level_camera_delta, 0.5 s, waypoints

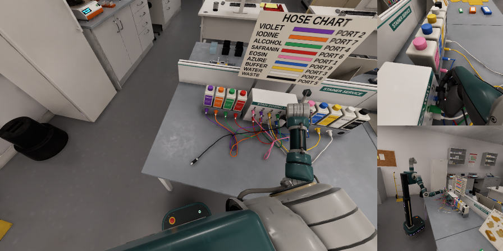R 534 607 449, -4 79 61, 89 31 -34, 0, tips 12 36 106, 18 58 108, 6 45 63, -10 43 56, -22 42 51. Base. Head -15 56. Camera 1515, 0 83 56, 100 0 0

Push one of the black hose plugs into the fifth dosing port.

R501497504501499500500t509525482i506474478m500500500r500500500l500500500
